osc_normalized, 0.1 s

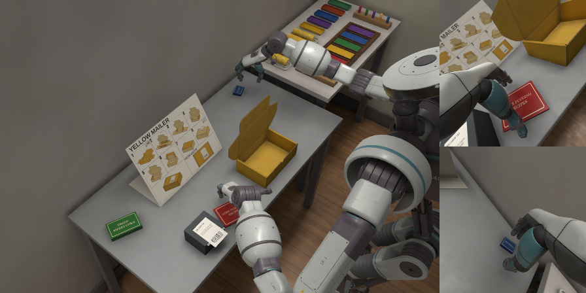R 901 -308 124, 1 -2 -100, 89 45 0, 68, tips 21 14 153, 30 102 155, 6 103 154. L 528 307 46, 1 0 -100, -94 35 0, 119, tips 22 13 152, 30 -129 153, 6 -129 154. Base. Camera -56 1109 1528, 42 -51 -75, -78 -63 0

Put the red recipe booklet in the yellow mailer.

[0.098, 0.000, 0.000, 0.008, 0.015, -0.056, -0.15, 0.000, 0.000, 0.000, 0.000, 0.000, 0.000, 0.000, 0.000, 0.000, 0.000, 0.000, 0.000, 0.000, 0.000, 0.000, -1.00, 0.000, 0.000, 0.000, 0.000, 0.000, 0.000, 0.000, 0.000, 0.000, 0.000, 0.000, 0.000]
